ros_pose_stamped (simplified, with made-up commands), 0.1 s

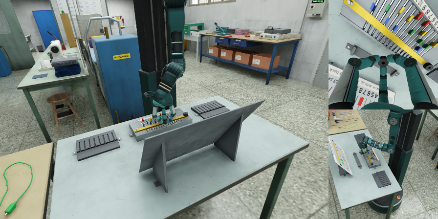R 239 -240 912, 0 1 -100, 12 99 1, 21, tips 0 -18 152, 16 9 152, -18 10 152. Base. Camera 836 -685 1375, -70 53 -48, 63 78 -6
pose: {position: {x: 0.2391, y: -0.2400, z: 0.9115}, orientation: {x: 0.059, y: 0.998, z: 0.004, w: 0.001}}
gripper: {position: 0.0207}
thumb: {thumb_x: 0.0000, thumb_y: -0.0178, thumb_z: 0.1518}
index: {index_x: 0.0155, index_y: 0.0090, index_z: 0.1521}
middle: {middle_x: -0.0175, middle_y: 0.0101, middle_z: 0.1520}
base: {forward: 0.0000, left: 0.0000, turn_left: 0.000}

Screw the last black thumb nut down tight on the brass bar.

pose: {position: {x: 0.2020, y: -0.2906, z: 0.9095}, orientation: {x: 0.167, y: 0.986, z: 0.001, w: -0.002}}
gripper: {position: 0.0062}
thumb: {thumb_x: 0.0000, thumb_y: -0.0097, thumb_z: 0.1487}
index: {index_x: 0.0032, index_y: 0.0024, index_z: 0.1458}
middle: {middle_x: -0.0054, middle_y: 0.0036, middle_z: 0.1463}
